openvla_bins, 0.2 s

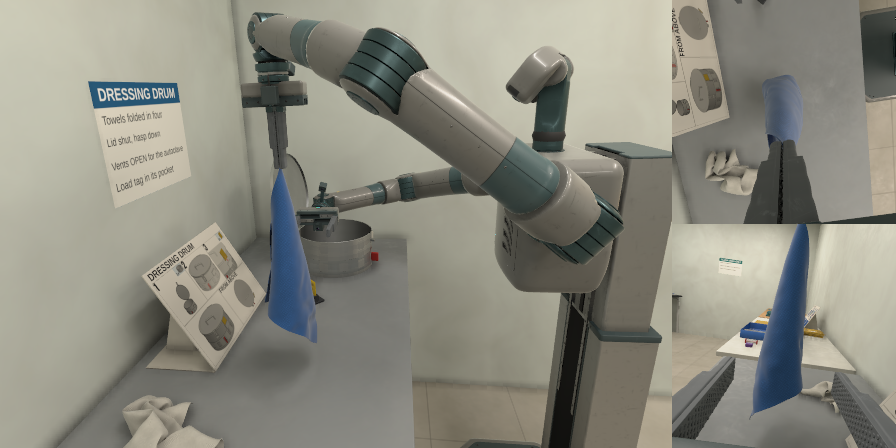R -76 23 1205, -13 34 -93, -99 0 14, 100. L -120 -133 905, 4 95 30, 99 0 -15, 1. Base. Camera 667, -4 -95 -31

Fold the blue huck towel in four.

130 128 125 128 130 128 120 127 129 128 126 91 116 0 128 128 128
